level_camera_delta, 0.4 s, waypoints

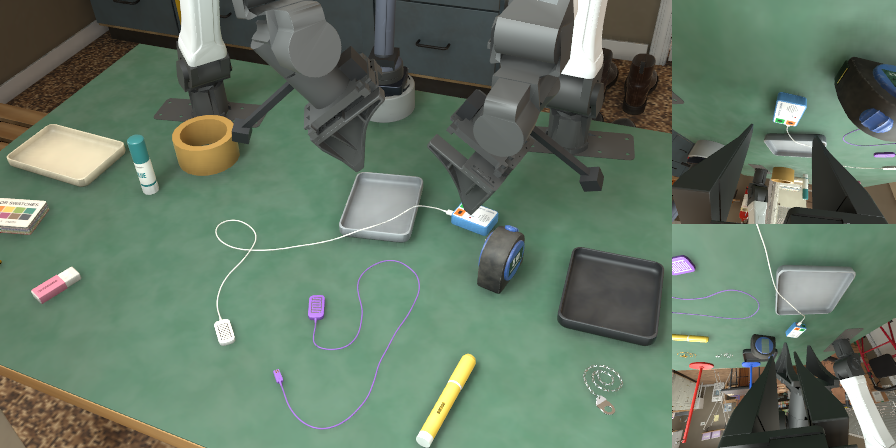R -19 539 739, 61 79 0, -1 0 100, 25. L 151 624 761, -39 87 29, -58 2 -82, 75. Camera 682, -5 66 75, 100 8 0

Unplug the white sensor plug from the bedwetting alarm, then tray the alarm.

R500500500500499500500 L492545504500500503500
